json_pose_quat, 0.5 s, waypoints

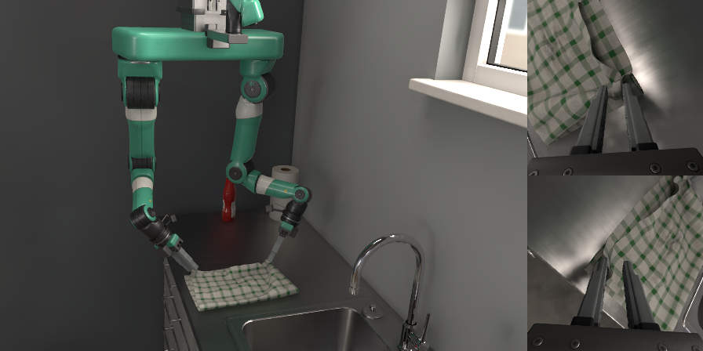R 91 -68 45, 14 61 -78, 79 40 46, 20. L 141 207 45, 2 -46 -89, -81 51 -28, 20. Base. Camera 1565 -688 927, -81 48 -33, 49 87 6
{"right": {"position": [0.091, -0.068, 0.045], "rotation": [0.088, -0.443, -0.832, -0.322], "gripper": 0.020}, "left": {"position": [0.141, 0.207, 0.045], "rotation": [0.099, 0.445, -0.864, 0.212], "gripper": 0.020}, "base": [0.000, 0.000, 0.000]}

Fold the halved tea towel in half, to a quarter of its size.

{"right": {"position": [0.078, -0.073, 0.111], "rotation": [0.117, -0.558, -0.781, -0.256]}, "left": {"position": [0.127, 0.226, 0.112], "rotation": [0.029, 0.571, -0.795, 0.202]}}
